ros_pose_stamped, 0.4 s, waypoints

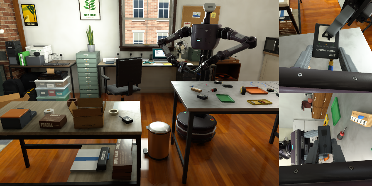R 445 3 246, 24 94 -23, 13 -27 -95, 24. L 437 55 244, 31 -73 -61, -93 -38 -2, 54. Base. Camera 2336 673 710, -78 -53 -34, -57 82 1
right_pose: {position: {x: 0.4454, y: 0.0033, z: 0.2456}, orientation: {x: -0.784, y: 0.024, z: -0.138, w: 0.605}}
right_gripper: {position: 0.0235}
left_pose: {position: {x: 0.4371, y: 0.0547, z: 0.2439}, orientation: {x: 0.741, y: -0.504, z: 0.374, w: 0.240}}
left_gripper: {position: 0.0543}
base: {forward: 0.0000, left: 0.0000, turn_left: 0.000}

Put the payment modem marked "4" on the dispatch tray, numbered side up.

right_pose: {position: {x: 0.4447, y: 0.0036, z: 0.2459}, orientation: {x: -0.783, y: 0.025, z: -0.138, w: 0.606}}
right_gripper: {position: 0.0475}
left_pose: {position: {x: 0.4369, y: 0.0544, z: 0.2436}, orientation: {x: 0.740, y: -0.506, z: 0.374, w: 0.239}}
left_gripper: {position: 0.0445}
base: {forward: -0.0001, left: 0.0002, turn_left: 0.000}
